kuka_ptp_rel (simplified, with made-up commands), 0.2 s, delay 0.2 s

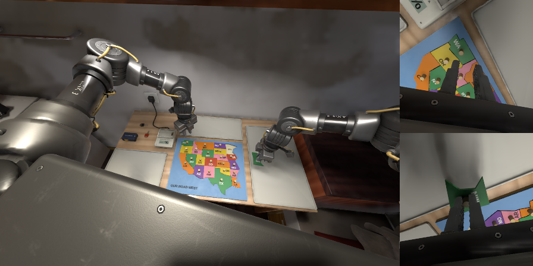R joints 83 26 -115 101 -63 -11 75, 470 -201 83, 0 0 -100, -100 1 0, 10. L joints 89 24 -119 99 -61 -5 40, 496 197 113, 0 0 -100, 83 -55 0, 24. Torso joints 806. Base. Camera 119 19 730, 53 15 -83, 27 -96 0

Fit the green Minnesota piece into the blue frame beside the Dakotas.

R: PTP_REL {A1 -1.12, A2 -6.50, A3 0.60, A4 -7.89, A5 -0.48, A6 2.30, A7 -1.98}
R: GRIP(0.1)
L: PTP_REL {A1 0.63, A2 4.76, A3 -1.22, A4 0.75, A5 0.72, A6 -0.09, A7 -4.21}
